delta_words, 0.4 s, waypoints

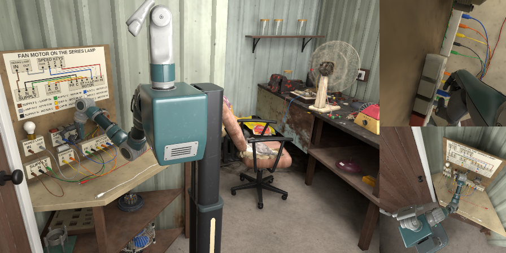R -628 542 1237, -79 49 -37, 33 85 41, 10, tips 17 29 106, 17 65 108, 6 43 73, -10 40 64, -21 39 58. Base. Camera 1520, 0 35 94, 100 0 0

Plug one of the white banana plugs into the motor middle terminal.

R right 84 up 20 near 7 tipaway 5 cw 2 tipleft 4 open 1t500500500i500500500m499500501r500500501l500500501 B500500500
